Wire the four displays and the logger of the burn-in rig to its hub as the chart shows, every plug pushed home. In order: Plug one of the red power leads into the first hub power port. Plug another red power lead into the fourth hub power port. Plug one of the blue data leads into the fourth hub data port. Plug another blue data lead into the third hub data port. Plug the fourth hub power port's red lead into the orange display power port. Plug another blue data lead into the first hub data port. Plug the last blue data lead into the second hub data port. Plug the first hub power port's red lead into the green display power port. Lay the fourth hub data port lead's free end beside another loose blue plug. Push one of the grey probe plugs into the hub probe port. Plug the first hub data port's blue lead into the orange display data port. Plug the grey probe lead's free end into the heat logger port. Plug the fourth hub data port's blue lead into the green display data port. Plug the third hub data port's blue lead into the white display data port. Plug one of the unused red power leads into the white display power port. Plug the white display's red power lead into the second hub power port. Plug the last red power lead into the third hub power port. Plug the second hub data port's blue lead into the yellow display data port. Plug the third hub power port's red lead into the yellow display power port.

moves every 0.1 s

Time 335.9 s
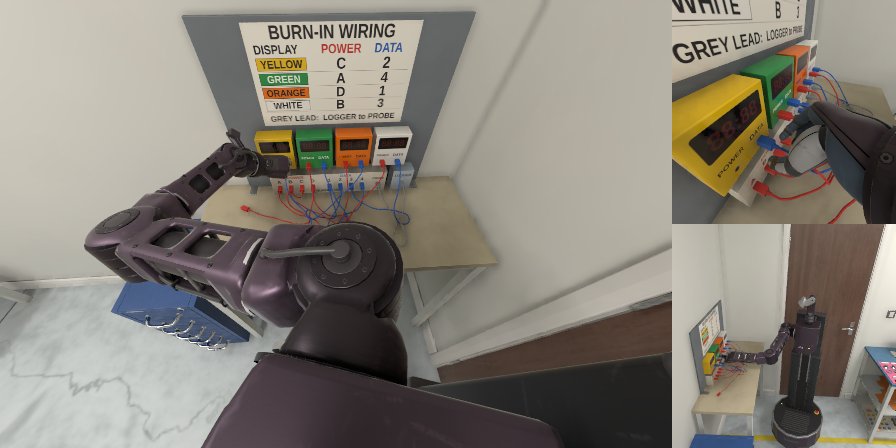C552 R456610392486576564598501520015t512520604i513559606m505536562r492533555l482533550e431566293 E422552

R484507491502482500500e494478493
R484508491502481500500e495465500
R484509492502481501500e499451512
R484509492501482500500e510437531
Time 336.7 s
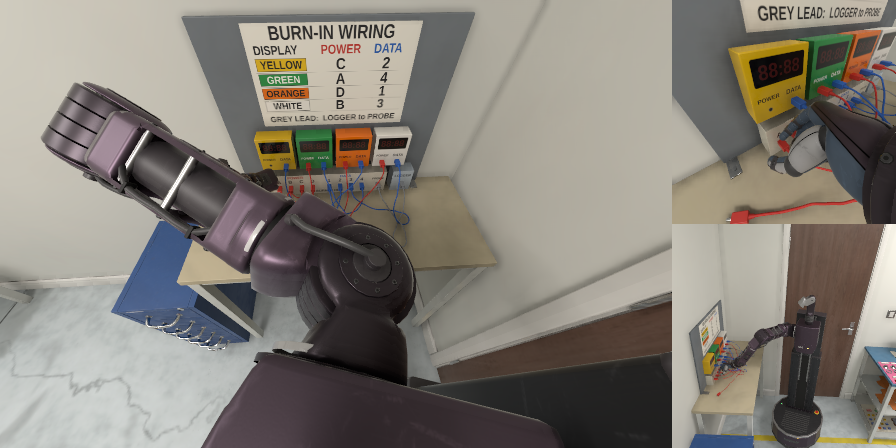C552 R440619386454573551574500567015t512520604i513559606m505536562r492533555l482533550e437534309 E422552

R481514492502481502500e505509512
R482516492501481502500e499516504
R482518492500481501500e497522502
R483520493500482501500e497524501
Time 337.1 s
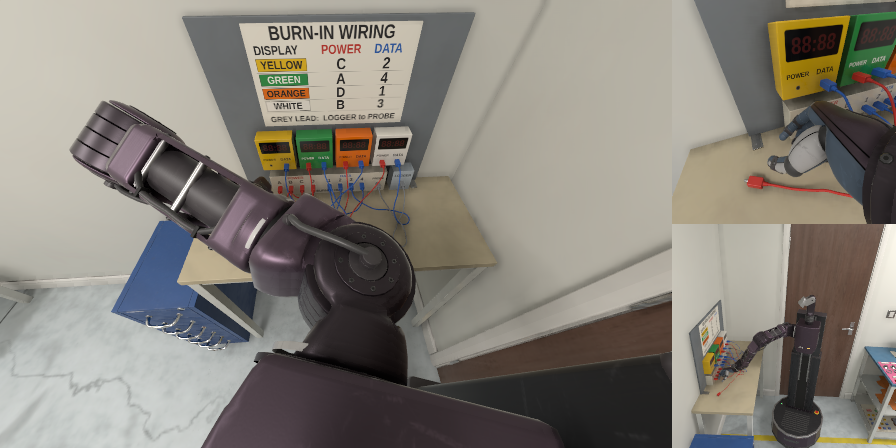C552 R431626382441571537553500585015t512520604i513559606m505536562r492533555l482533550e438539311 E422552

R487529494501485501500e497534500
R491536495501490501500
R496532497500494501500e499538498
R500521499e499526495
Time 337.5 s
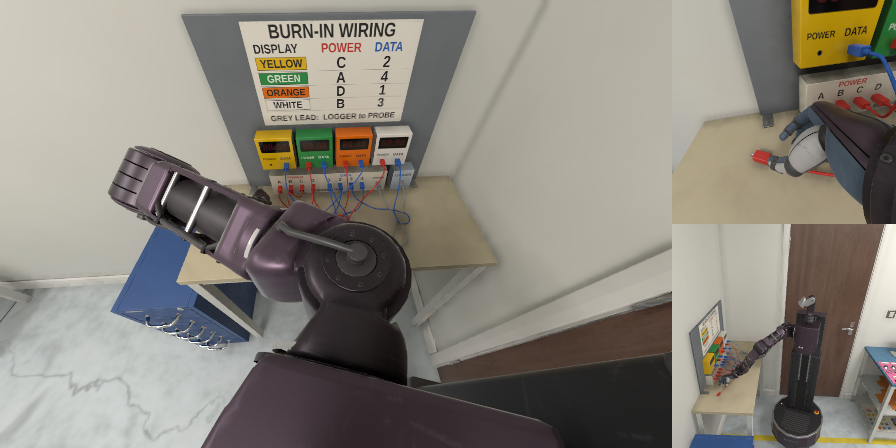C552 R428639381435571529541500591015t512520604i513559606m505536562r492533555l482533550e437554310 E422552

R501511499
hold
hold
hold
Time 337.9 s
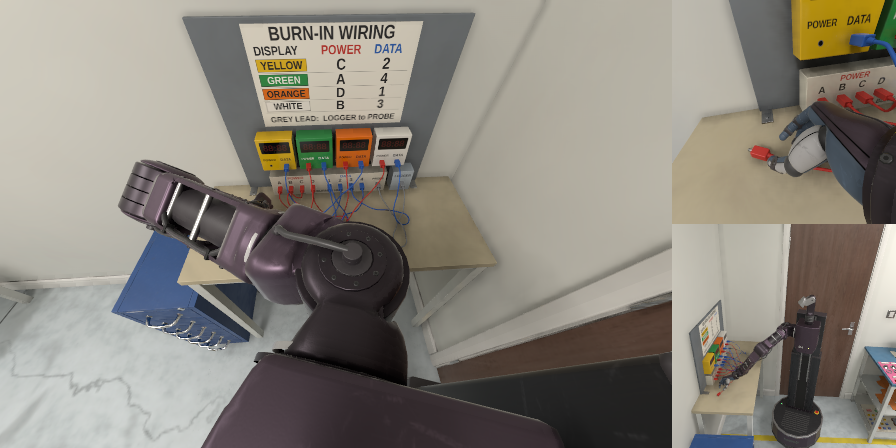C552 R427642381435570529541500591015t512520604i513559606m505536562r492533555l482533550e436558310 E422552

R496503501500500499500e498509495
R490507504e497515490
R486511505500500499500
R487512504500500499500
